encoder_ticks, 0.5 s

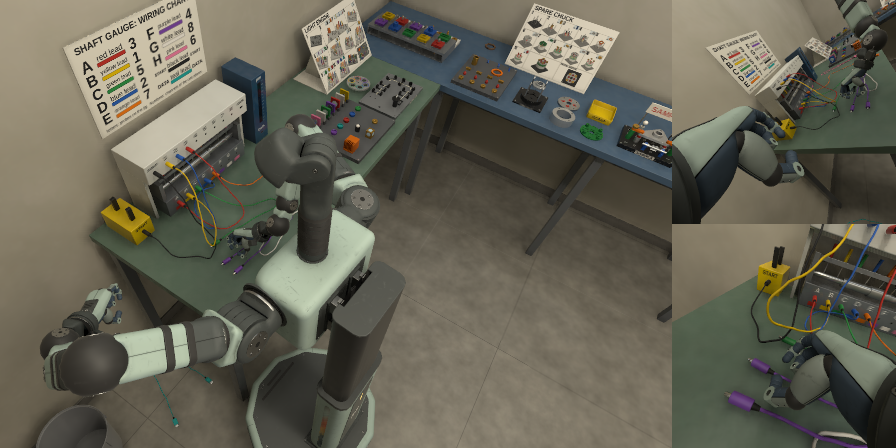R joints 103 24 19 128 -22 53 -22, 406 -70 894, 5 54 -84, 99 -12 -1, 13, tips 14 21 90, 14 56 91, 5 37 62, -8 34 55. L joints 169 45 -38 118 -38 -36 -70, 393 302 1102, 5 -41 -91, -67 66 -34, 14, tips 14 -21 90, 14 -58 91, 6 -37 62, -8 -34 55. Torso joints 808. Base. Camera -255 452 2106, 31 -54 -79, -81 -59 8
3223,2320,2263,3507,1794,2651,1795,13,14,21,90,14,56,91,5,37,62,-8,34,55,3976,2555,1619,3395,1621,1640,1251,14,14,-21,90,14,-58,91,6,-37,62,-8,-34,55,808,0,0,2048

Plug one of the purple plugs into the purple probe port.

3175,2270,2311,3442,1863,2668,1878,14,14,21,91,14,58,92,5,37,63,-8,34,56,3977,2555,1619,3396,1621,1640,1251,13,14,-21,90,14,-58,91,6,-36,62,-9,-34,56,808,0,0,2048
